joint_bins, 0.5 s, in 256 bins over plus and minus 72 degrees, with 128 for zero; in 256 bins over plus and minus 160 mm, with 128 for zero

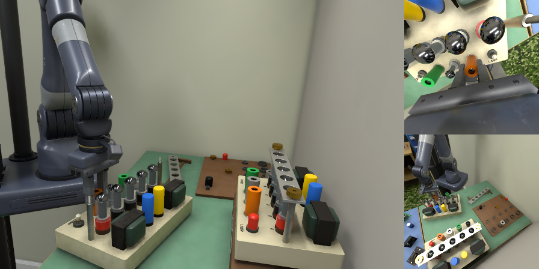R joints 80 19 111 0 50 -29, 115 -324 894, 0 0 -100, -79 -62 0, 27. Torso joints 449. Base. Camera 33 -991 1255, 44 85 -29, 89 -44 7

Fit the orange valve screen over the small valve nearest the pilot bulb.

128 126 127 128 131 128 92 129 128 128 128
